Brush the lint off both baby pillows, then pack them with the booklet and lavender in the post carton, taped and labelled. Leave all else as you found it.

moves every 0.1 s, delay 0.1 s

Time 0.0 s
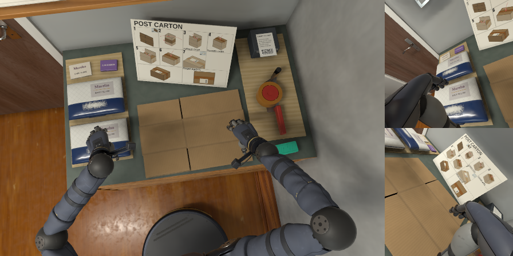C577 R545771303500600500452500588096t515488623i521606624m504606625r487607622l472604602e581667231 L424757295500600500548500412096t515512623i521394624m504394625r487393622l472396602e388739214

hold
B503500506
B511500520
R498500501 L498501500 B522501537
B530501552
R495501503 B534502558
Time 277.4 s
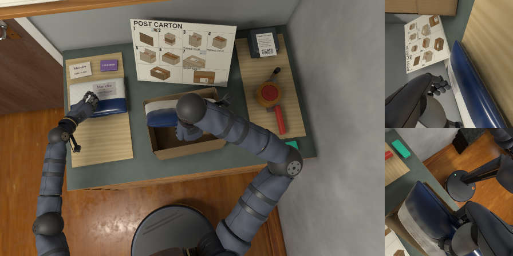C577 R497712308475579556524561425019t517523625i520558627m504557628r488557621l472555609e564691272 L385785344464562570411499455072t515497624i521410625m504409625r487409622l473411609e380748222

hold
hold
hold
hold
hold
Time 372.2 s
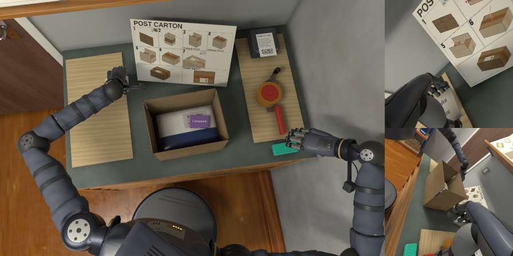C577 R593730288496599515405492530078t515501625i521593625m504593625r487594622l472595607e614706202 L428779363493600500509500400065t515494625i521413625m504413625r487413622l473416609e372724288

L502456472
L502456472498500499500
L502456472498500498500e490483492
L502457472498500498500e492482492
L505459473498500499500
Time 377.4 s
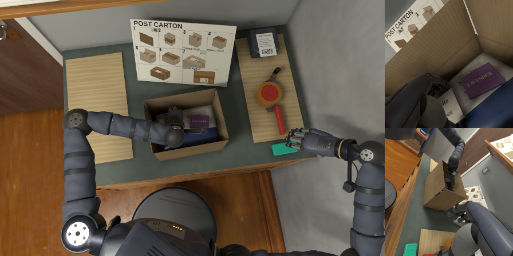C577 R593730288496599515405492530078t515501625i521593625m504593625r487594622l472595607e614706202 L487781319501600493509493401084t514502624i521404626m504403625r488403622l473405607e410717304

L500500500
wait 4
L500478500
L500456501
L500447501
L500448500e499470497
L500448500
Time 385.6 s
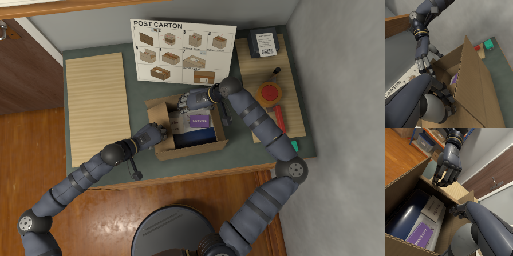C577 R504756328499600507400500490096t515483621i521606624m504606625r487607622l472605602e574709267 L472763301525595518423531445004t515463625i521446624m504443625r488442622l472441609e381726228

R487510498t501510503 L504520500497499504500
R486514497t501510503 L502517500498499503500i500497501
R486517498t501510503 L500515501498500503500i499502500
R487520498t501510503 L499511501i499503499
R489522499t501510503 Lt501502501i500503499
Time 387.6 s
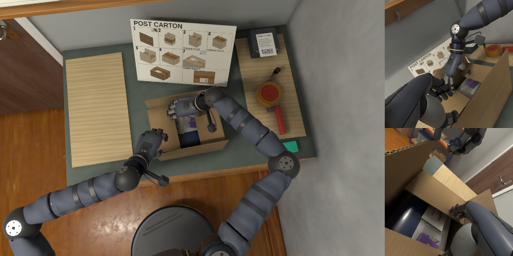C577 R494771326499600507400500490096t515490623i521606624m504606625r487607622l472605602e570712271 L474743291521597516480520404030t515476624i521430625m504430626r488429622l473428609e384704229

L503497489495477496500t500497500i500503500m500503500r500503500l500503500
L503506492496482497500t501495499m500502499
R500503500 L502516496497488498500t500497500m500502500
L500526500t500494499i500503499m500502499
L499530501t500499500i500503500m500503500r500504500l500503500e501512502
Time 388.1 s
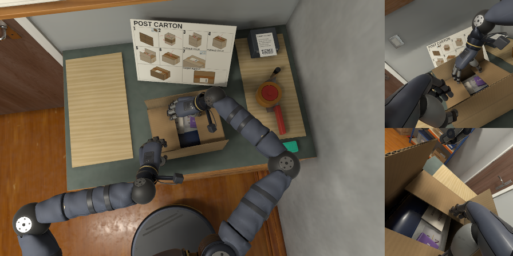C577 R494771326499600507400500490096t515490623i521606624m504606625r487607622l472605602e570712271 L476744286522596517518513402025t515473624i521433625m504433625r488432622l472431609e391702232

L499520501t500497500i500504500m500505500r500506500l500505500e501507501
L500507500500500500500t500498501l500505500
Li500504500m500504500r500506500l500506500
Lt500497500i500504500m500505500r500506500l500506500
Rt501502500 L499500501t500495500i500504500r500506500l500506500
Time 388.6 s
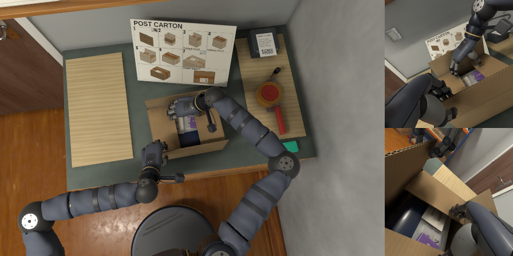C577 R494771326499600507400500490096t515490623i521606624m504606625r487607622l472605602e570712271 L476753286522596516519512403016t515469625i521438625m504438625r488439622l472436609e392706233

Lt500495500i500505500m500505500r500506500l500506500
Lt500496500i500505500m500505500r500506500l500506500
Lt500495500i500505500m500505500l500505500
Lt500495500i500505500m500505500r500500499
Lt499495500i500505500m500504500r500499499
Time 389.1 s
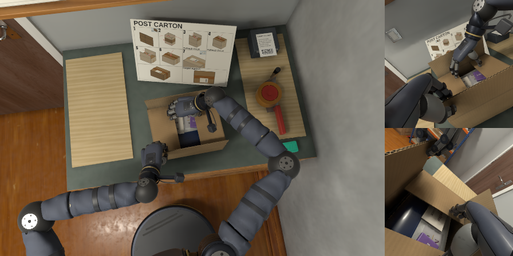C577 R494771326499600507400500490096t515490622i521606624m504606625r487607622l472605602e570712271 L476753286522596516519512403003t516463625i521445625m504445625r487447623l472446610e392706233

L500502500t500492497i499504498m500502499r500503499l500502500
L500503501t502481491i499510495m500505496r500503499
L499503506496500499500t504470485i498515492m500508495r501504498
L497503513493500499500t504470484i499516492r501505498
L496503517491500499500m501508496r501504498l500501500
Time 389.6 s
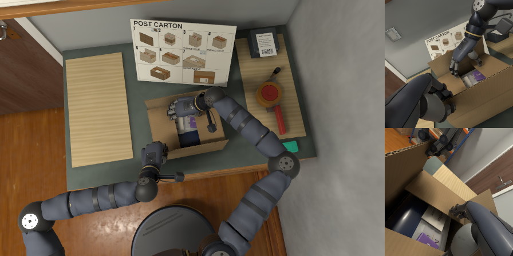C577 R494771326499600507400500490096t515490622i521606624m504606625r487607622l472605602e570712271 L476753287522596514519510402000t515460624i521447625m504447625r487447622l472449610e392707233

L496504517491499498500t504471485
L497505517492499498500t502470485
Rm501500500 L498507517492500498500r500502499
L498508518492500498500
L498510518492500499500
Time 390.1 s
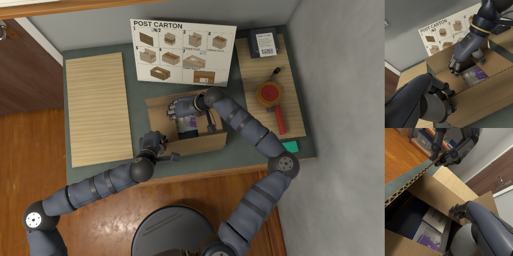C577 R493771326499600507400500490096t515490623i521606624m504606625r487607622l472605602e570712271 L474754294525597498519494402000t517461624i528449624m504448624r488448621l472450610e394709234

L498512517491500499500i492515493m500506497
L498513516491500498500
Rm501500500 L498514515492500499500i492517492r500503499
Rt501501501 L498514513493500499500
L499511508495500499500
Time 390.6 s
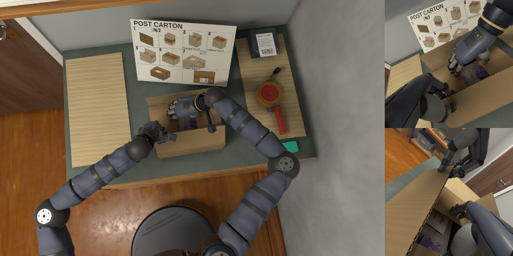C577 R493771326499600507400499490096t515491623i521606624m504607625r487607622l472605602e570712271 L473757301528594482518477404000t517460624i525447625m504448625r487447621l472450610e400712236

Lt503471486m501508496r501505498e503500501
hold
L498506501501499501500
Rt501501500
hold
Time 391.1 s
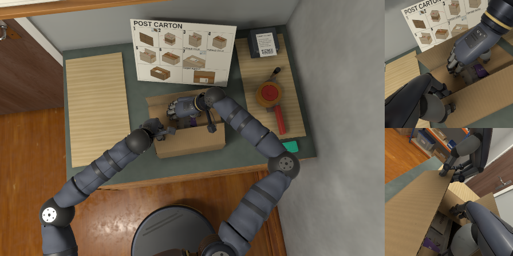C577 R494771326499600507400499490096t516491623i521606624m504607625r487607622l472605602e570713271 L473758303529593478517472406000t516460623i521446625m504447625r487447622l472450610e402712236

hold
hold
Rm500499501
hold
Rm500498501
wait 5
Rm499498500
Rt500501500e501507500
Re501514499 Le498502500
Re501517499 Lt502472487e499501500
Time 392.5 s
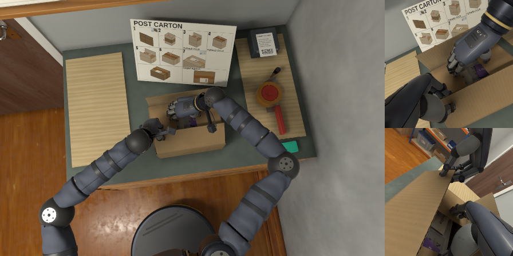C577 R493771326499600507401499490096t516492623i521606624m504606625r487607622l472605602e570714271 L473758303529593478517472406000t516460623i521446625m504447625r487447622l472450610e402712236

Re500516499
Rm500498500e500516499
Re499518499
Re499518499
Rm501499501e498518499
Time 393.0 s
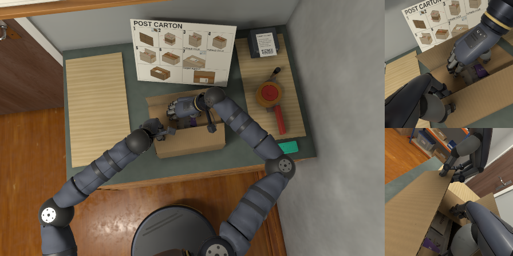C577 R493771326499600507401499490096t516492623i521606624m503606625r487607622l472605602e571723271 L473758303529593478517472406000t516460623i521446625m504447625r487447622l472450610e402712236

Re497519499
Re496520499
Re495521499
Re494521499
Re493521499
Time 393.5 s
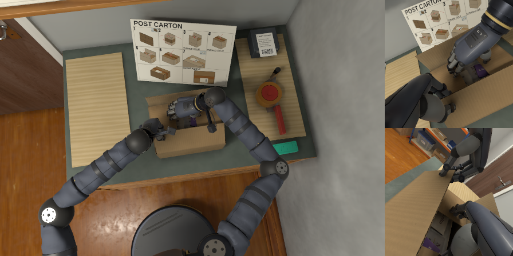C577 R493771326498600507400499490096t516492623i521606624m504606626r487607622l472605602e569733270 L473758303529593478517472406000t516460623i521446625m504447625r487447622l472450610e402712236

Re491522499
Rm501499500e489524499
Re487525499
Re485525499
Re482526499
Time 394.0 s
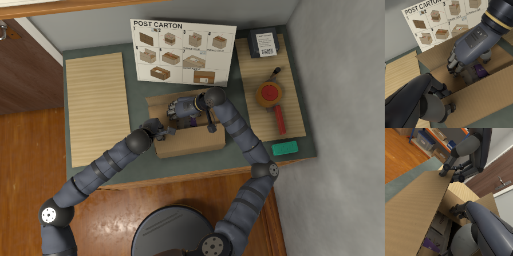C577 R493771326498600507400499490096t516492623i521606624m504606625r487607622l472605602e564745269 L473758303529593478517472406000t516460623i521446625m504447625r487447622l472450610e402712236

Re479527498
Re476527498
Re474524499
Rm500499500e475521499
hold
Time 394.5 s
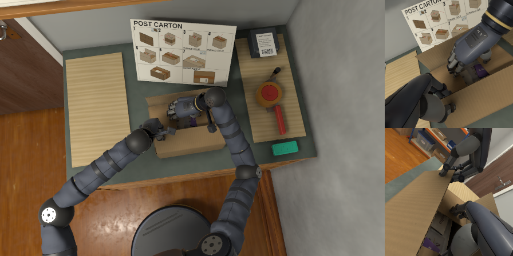C577 R493771326498600507400499490096t516492623i521606624m504606625r487607622l472605602e552758268 L473758303529593478517472406000t516460623i521446625m504447625r487447622l472450610e402712236

Rt499501500 Lt501473487i498519490r501506497
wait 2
L499506502
hold
Rm500500501
R501493501 Li496520490
R501471502e510477511
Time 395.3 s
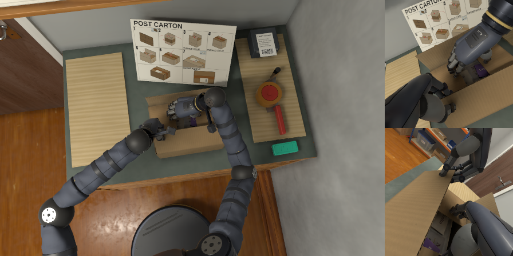C577 R493771326498600507400499490096t515492623i521606624m504606625r487607622l472605602e549761268 L473759303529593478518472406000t516460623i523446625m504448625r487448621l472450610e402712236

R502454503500503501500t500498501e515466514
R505450505499510503500t500497500e510472511
R507454507498517505500t500496500
R509459510497524508500m500500499
R508467514497528510500
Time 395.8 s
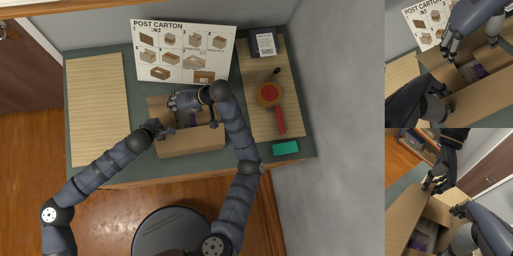C577 R495749328496600506400495504096t515489623i521606624m504606626r487607622l472605602e553749273 L473759303529593478517472406000t516460623i521446625m504447625r487448621l472450610e402712236

R503480519499529510500
R497496522502528510500
R492511524504526509500
R491522519504521507500
R492529509503514504500
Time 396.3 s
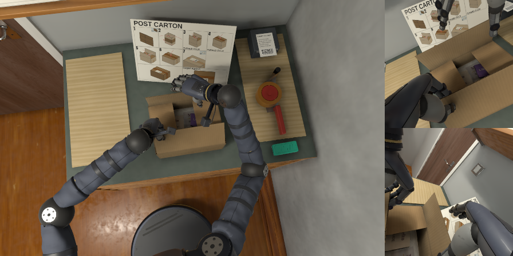C577 R495742338481597512418477553096t515488623i521606624m504606625r487607622l472605602e556752271 L473759303529593478517472406000t516460623i521446625m504447625r487448621l472450610e402712236

R495530499502507502500 L498504503502501500500t500485495i499511496m500505498r501503499
R498526491 L497500507504503500500t500499500i500501500m500501500r500501500
R501519483 L497498508507505499500t500501500i500499500m500499500r500498500l500498500
R503509475499499499500 L499500506510506499500t500502500i500498500m500497500r500497500l500497500
R505506470497497497500 L500502503511506499500t500497499i500500499m500499500r500499500l500499500
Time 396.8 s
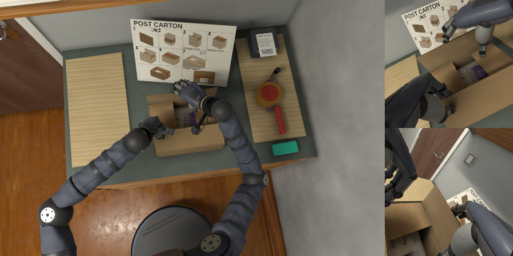C577 R493754336479596519427472563096t515488623i520608623m504606625r487607622l472605602e560761262 L472758305529594481512477404002t515464625i521446625m504447625r487448621l472449610e401712236

R507508471494493493500i503494503e511498493 L500503501511506499500t501496499i500498500m500498500r500499500l500499500
R509511476492490490500i503492504 L500505501511506499500t501500498i500493500m500491500r500492500l499491500
R510513482491488487500i504488505 L500506502511506498500t501503498i500490500m500489500r500489500l500484500
R514516488490487486500i504489505 L501506504510506498500t500503498i500493500m500492500r500491500l500491500
R518518493491487486500i504487505 L500507506509506498500t500507499i500493500m500493500r500492500l501491500
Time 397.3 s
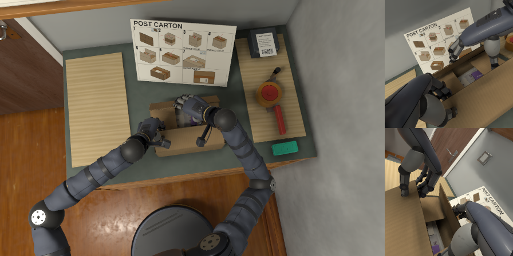C577 R498757323489599508418486556096t515488623i519612621m504606625r487607622l472605602e566759259 L473758306530595497501496400016t516470624i521439625m504439625r487439621l471440610e393715234

R522521496492487486500i503486505 L501510506508506498500t498507500i500493501m500493500r500492500l501491500
R524524500493487487500t502498499i502488504 L501511506508507498500t497507500i500493500
R521521501494489489500t502497499 L501511506507507498500t496506500i500493500m500493500r500493500l500492499
R512513501i500490503 L500511507506507499500t496503500
R505506501498497497500 L500513507505508499500t495504500i500494500m500494500r500494500l500494500
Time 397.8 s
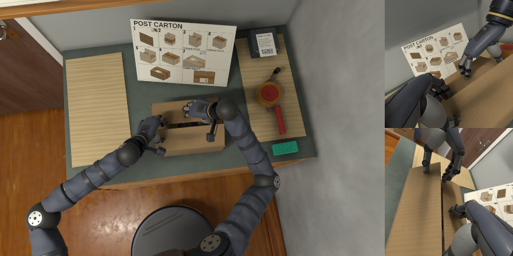C577 R509766321510599496408511537096t514489623i523603625m504608624r487607622l472605602e568753261 L473760308535594506489511401040t518484624i521428625m504429625r487428621l472426610e389720232

Rt502496499i499496501m500498501 L501515506505508499500t494501500
Rt503496499i499498501 L501516507503507500500t492501500i500495500m500495500r500495500l500495500
R502504500i499499500m500497502 L501517507500504501500t490497500
Rt505496499i499501500m500496502 L501520507499502502500t488498500i500495500m500495500r500495500l500495500
Ri499503499 L501522508498501502500t487496500
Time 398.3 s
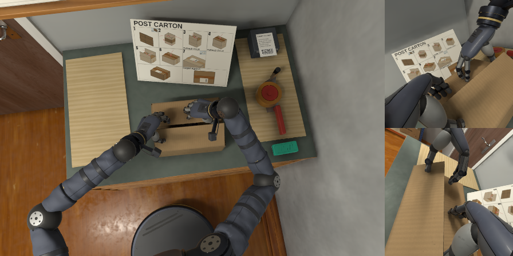C577 R509767321511599496407512535096t513489623i522599626m504608625r487607622l472605602e568753261 L474762310538593505476514404058t521495624i521421625m504421625r487420621l472418609e389722232

R501503501499501498500t507495499i499506498 L500522508497501502500t486497500i500494500m500494500r500494500l500495500
Ri500507498 L500523507497502503500t485495499r500496500
Rt508496498m499500500 L500522507499502502500t484500499i500491500m500491500r500491500l500492498
Rt508496498 L501519508t484500499
Rt506498499m499502499 L500514508
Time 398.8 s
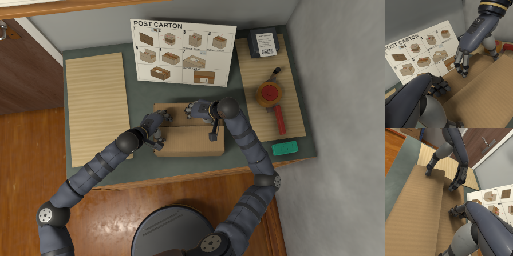C577 R510767321511599496407512534096t514487623i521603625m505604626r487607622l472605602e568753261 L476767312535593495473505404069t517497624i521413625m504413625r487413622l472411609e395724234

Rt498502501 L498510505502500501500l500499500
R500502502t496503502i500501500m499502500 Lt491496500r500497500
Rm499502500 Lt493496500r499497500
Lt494495500r499496500
Rt499500500 Lt495495500
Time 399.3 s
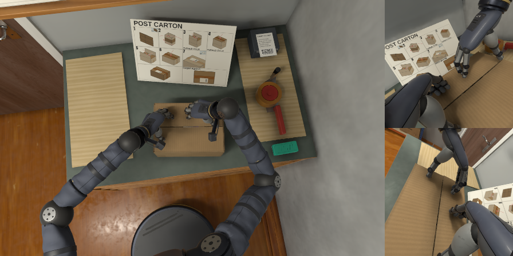C577 R510768320513599495407513535096t516487623i521605625m504606626r487607622l472605602e568753261 L476769313535594497473507404077t510500624i521408625m504408625r488409621l472406608e396725234

Lt496495500
Lt497495500r498498501
Lt498495500
Lt499494500
Rm500502499
Lt500494501
Lr498499500
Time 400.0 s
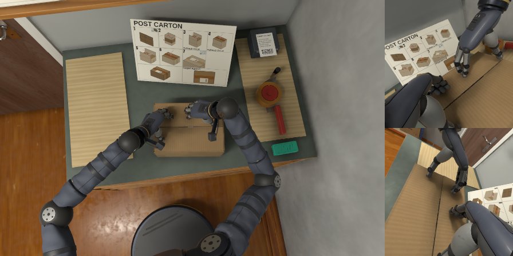C577 R510768321513599495407514535096t515487623i521604625m504607625r487607622l472605602e568753261 L476769313535594497473507404077t512500624i521408625m504408625r488407622l472406608e396725234

Lt500493501r498500500
Rm500500501 Lt501493501
Rm500499501
Lt501493501
Rm501499500 Lr498501500
Lt501493500
Lt502496500i500502500m500501500r499501500
Lt502493501i500504501m500502500
Lt501493501r500501500
Lt501494500i500501500
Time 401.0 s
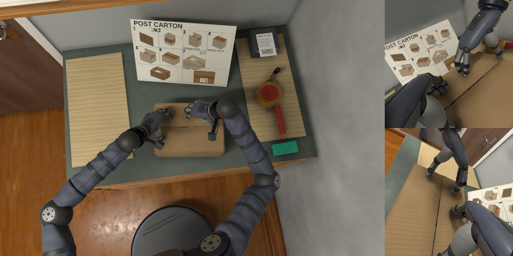C577 R510768321513599495407514535096t515488623i521604625m504607625r487607622l472605602e568753261 L475769314534594497472507404074t515499624i521411626m504409625r488407621l472406608e396725234

Rm500499501 Lt500496500
Lt500497500m500499500
Li500498500
hold
Lt500498500
Rm500498500
Lt500499500
hold
Li500499500
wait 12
Rm499499500
hold
hold
Rm500499500
hold
hold
hold
hold
hold
R503483500500503500500t500508502i500491501m500490501r500492500l500494503
R509468499501507501500t500512501i500488500m500487500r500488500l500491505
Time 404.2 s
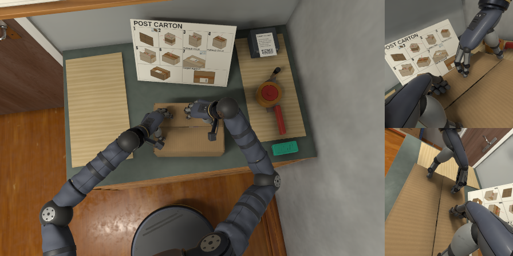C577 R510767321513599495408514535096t515488623i521604625m504606625r487607622l472605602e568753261 L475769314534594497473507404074t515498624i521409626m504409625r489407621l472406608e396725234

R523474496502519502500t500512501i500488500m500488500r500489500
R535490492503530503500t500511500i500490500m500489500r500489500l500494503e529500470
R542497490504535504500t500511500i500487500m500488500r500489500l500491503e526510462
R543499489504536504500t500512500i500488500m500488500r500489500l500489502e517519462
R543500489504537504500t500511500i500490500m500489500r500489500l500489501e507525466
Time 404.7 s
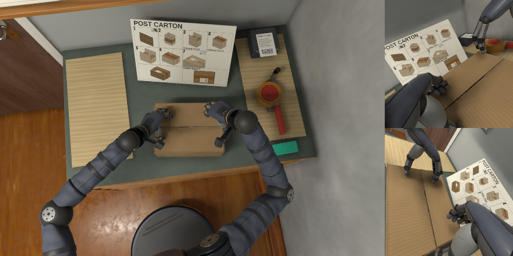C577 R526757317505600497434506574063t515507625i521583626m504585625r487587622l472591609e578751251 L475769314534594497473507404075t515499624i521409626m504409625r489407621l472406608e396725234

R541501490503535504500t500509500m500495500r500495500
R526501494502522502500t500503500m500496500r500495500l500494500
R509501499500508500500t500502500r500496500
Ri500498500
Rt500506499i500496499m500498499
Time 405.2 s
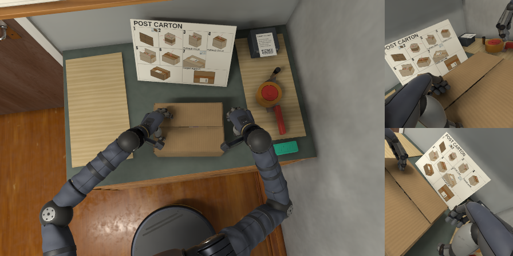C577 R540757313499600500469500595045t515516625i521576626m504576625r487578622l472579609e580761239 L475769314534594497473507404075t515499624i521409626m504409625r489407621l472406608e396725234

Rt500501500i500501500m500499500
Ri500502500m500501500
R499501502m500501500
hold
R499501502
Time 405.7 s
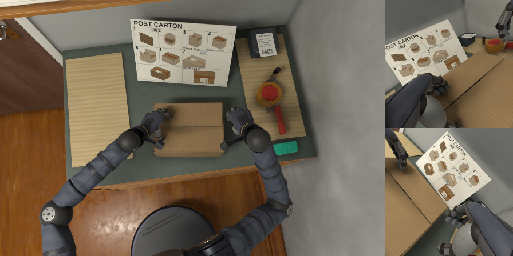C577 R539757313500600500469500595044t515517625i521576625m504576625r487576622l472579609e580761240 L475769314534594497473507404075t515499624i521409626m504409625r489407621l472406608e396725234

hold
R500501501
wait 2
R518508510500516500500 L501506500500502500500
R537515520501532501500 L502506501500505500500
R544519523501538502500 L503506501499506500500
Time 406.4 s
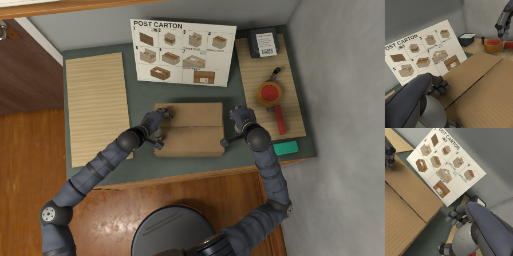C577 R545760316499600500484500599044t515517625i521576625m504576625r487576622l472579609e580761239 L475769314534594497471508405075t517499624i521409626m504409625r488407621l472406608e396726234

R544519523501539501500 L504505500499507500500
R544519523501539501500 L504505500500507500500
R544519523501539501500 L503506501500506499500e504502501
R543519522501539501500 L502506500499504499500e503501501
R543518523501539501500 L501506500499502500500e502503500
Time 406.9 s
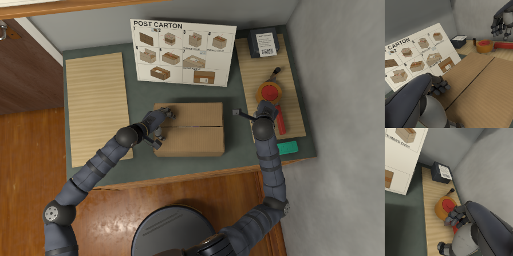C577 R568769328497600503554499584044t515517625i521576625m504576625r487576622l472579609e578763240 L476769314534594493461508408076t518500624i521409626m504409625r488407621l472406608e398726234

R544518523501539500500
R544518523501539500500
R544519523501539501500
R540517521501536501500
R525511513500522500500
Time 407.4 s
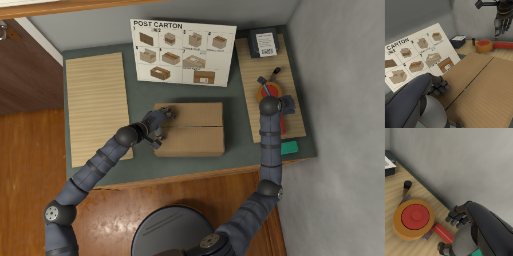C577 R592779340497600506596501527044t515517625i521576625m504576625r487576622l472579609e572759253 L476769314534594493460508409076t518500624i521409626m504409625r488407621l472406608e398726234

R508504505500508499500
hold
hold
hold
R501501502
Re490507503
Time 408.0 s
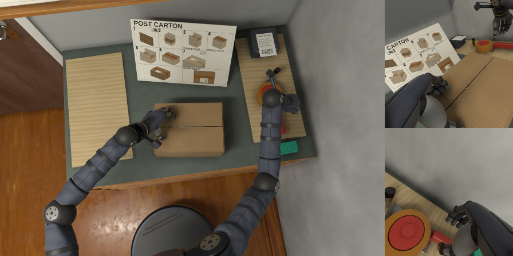C577 R596780342499600507599500514044t515517625i521576625m504576625r487576622l472579609e568757258 L476769314534594493460507409076t518500624i521409626m504409625r488407621l472406608e398726234

Re481513506
Re477514508
Re476513508
Re476510508
hold
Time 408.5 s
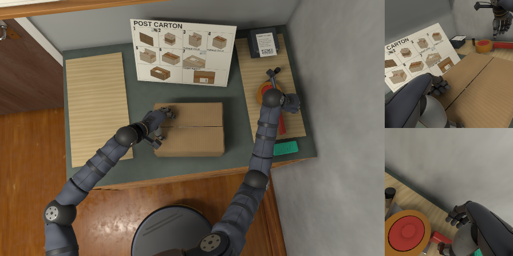C577 R596780343499600507599500515044t515517625i521576625m504576625r487576622l472579609e559762262 L476769314534594493460507409076t518500624i521409626m504409625r488407621l472406608e398726234

hold
hold
hold
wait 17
R500504501t500501500i500499500r500498500l500498500
R500518500t500503500r500497500l500497500
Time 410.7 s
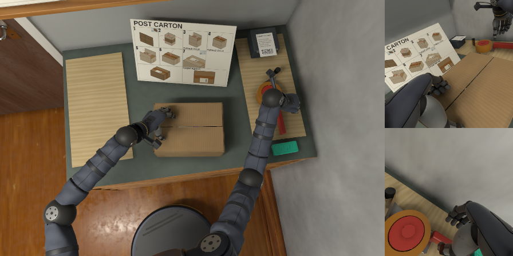C577 R596780343499600507599500514044t515517625i521576625m504576625r487576622l472579609e556763263 L476769314534594493460507409076t518500624i521409626m504409625r488407621l472406608e398726234

R500531499t500510498i500495499m500498500
R500531499t500503500i500499500m500500501
R501526500t500509499i500495500m500497500
R500523501t500497500i500500501m500498500
R500520501t500497500
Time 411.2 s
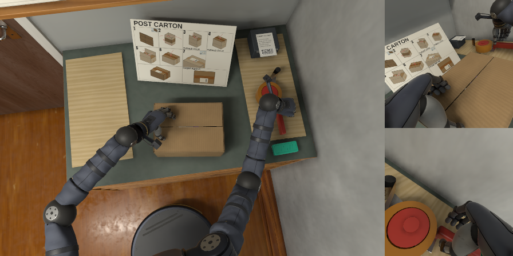C577 R596793342499600507599500515036t515524624i521573625m504575625r487574622l472576609e554768259 L476769314534594493460507409076t518500624i521409626m504409625r488407621l472406608e398726234

R500512501
hold
hold
Rt500503500i500494499m500496500r500495500l500495500
Ri500493499m500495500r500494500l500494500
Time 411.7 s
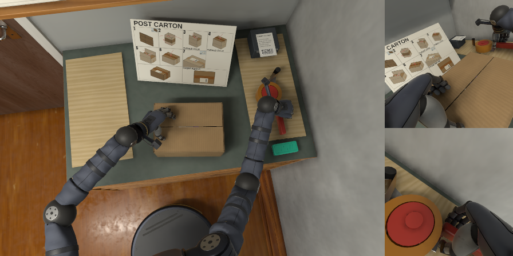C577 R596798342499600507599500514037t515521624i521573626m504573625r487573622l472576609e553769258 L476769314534594493460507409076t518500624i521409626m504409625r488407621l472406608e398726234

Rt500504500r500494500l500494500
Rt500503500i500496500m500495500r500494500l500495500
Rt500503500i500496500m500495500r500494500l500495500
Rt500503500i500501500m500495500r500494500l500495500
Rt500503500m500495500r500499499l501495500
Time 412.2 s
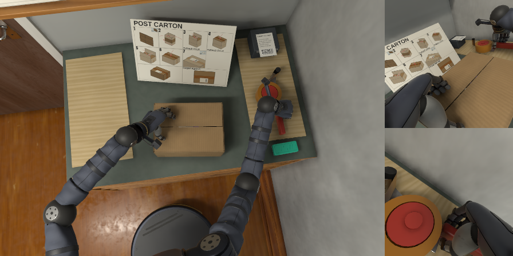C577 R596798342499600507599500514024t515526624i521565625m504565625r487564622l472567609e553769258 L476769314534594493460507409076t518500624i521409626m504409625r488407621l472406608e398726234

Rt500503500m500495500l501495500
Rt500503500m500495500l500495500
Rt499500500m500499499l500499500
Rt501512497i500494499m500497498r500499500
Rt502524492i499488497m500494497r500498499
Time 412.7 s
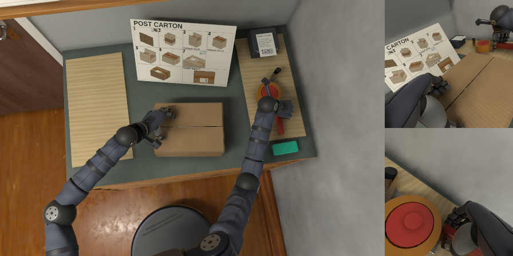C577 R596798342499600507599500515022t515527624i521567625m504562626r487564621l472561609e554769258 L476769314534594493460507409076t518500624i521409626m504409625r488407621l472406608e398726234

Rt503531487i499484495m501491496r501497499l500499500
Rt503528488i499488496m501490496r501497499
Rt503529488i500486495m501488495l500498500
Rl501497499
hold
hold
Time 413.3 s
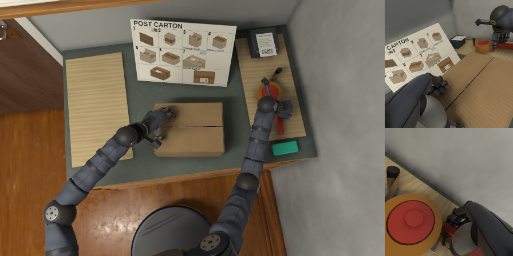C577 R596798342499600507599500515016t516532624i521563624m504562625r488562621l472561609e553769258 L476769314534594493460507409076t518500624i521409626m504409625r488407621l472406608e398726234

hold
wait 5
R508494497496494493500
R517487493491488487500
R520484492489486485500
R518483494489486484500
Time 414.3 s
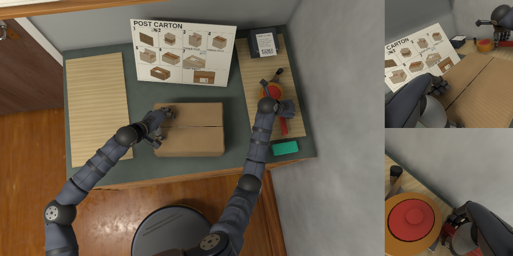C577 R600796340508600501597492524016t517531624i521563624m504562625r488562621l473560609e557769257 L476769314534594493460507409076t518500624i521409626m504409625r488408621l472406608e398726234

R516482497489486484500
R514482498489486485500
R513482499489486485500
R512481501489485485500t500529488m500489496l500500501
R510481502489485485500
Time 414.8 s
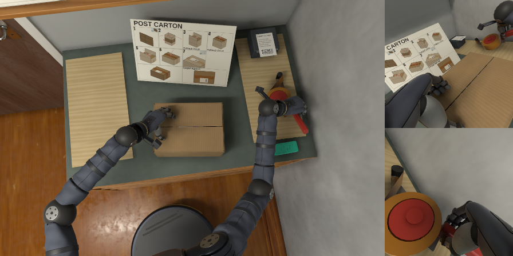C577 R610786337539591487581473552016t517531624i521563624m504562625r488561621l473559608e566766252 L476769314534594493460507409076t518500624i521409626m504409625r488408621l472406608e398726234

R508482503490486485500
R506482505490486484500
R505482506489486484500
R502484506489486485500
R500484506489485486500
